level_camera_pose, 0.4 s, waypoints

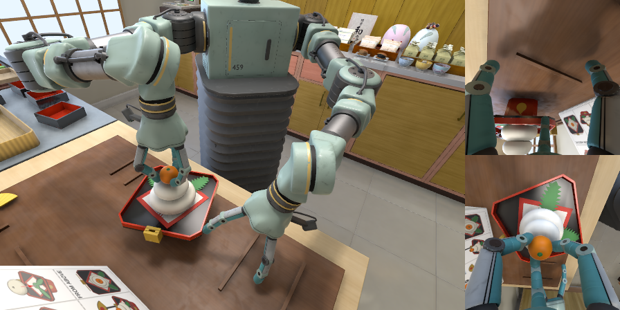R -121 354 364, 0 100 -1, 87 1 50, 34, tips 0 -25 145, 9 19 143, -29 1 143. L 46 455 273, -37 93 4, 37 18 -91, 142, tips 0 82 147, 71 -41 147, -73 -35 147. Base. Camera 515, 3 63 78, 100 -5 0
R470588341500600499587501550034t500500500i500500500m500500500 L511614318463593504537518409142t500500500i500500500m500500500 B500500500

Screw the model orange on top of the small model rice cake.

R471589341500600500586500551022t500499500i501500500m500500501 L511614318463593504536518409142m488485491
